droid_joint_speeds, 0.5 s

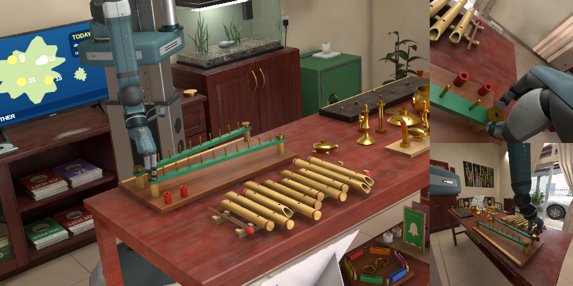R joints -34 60 110 -27 0, 486 308 870, 0 0 -100, 83 56 0, 11, tips 14 28 124, 16 65 125, 7 45 69. Torso joints 801. Base. Camera 1891 1069 1551, -87 -34 -36, -33 94 -10

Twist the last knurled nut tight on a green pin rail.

[0.00, 0.00, 0.00, 0.00, 0.00, 0.83, -0.025, -0.031, 0.006, 0.012, 0.029, 0.007, 0.000, 0.000, 0.000, 0.000, 0.000, 0.000, 0.000]
